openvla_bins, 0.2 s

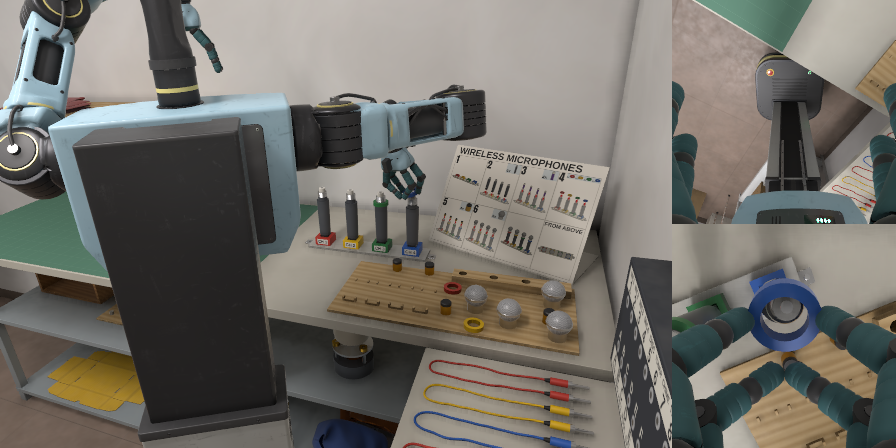R 189 -85 1310, 31 82 48, 73 12 -68, 34, tips 18 -25 131, 19 26 131, -19 8 126, -19 -8 126. L -335 -355 1109, 6 91 40, 99 -11 11, 112, tips 19 66 131, 19 -66 131, -19 -66 131, -19 66 131. Base. Camera 1441, -6 -91 -40

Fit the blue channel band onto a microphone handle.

129 131 129 128 128 128 45 128 128 128 128 128 128 128 128 128 128 128 128 128 128 128 128 128 128 255 128 128 128 128 128 128 128 128 128 128 128 128 128 128 128
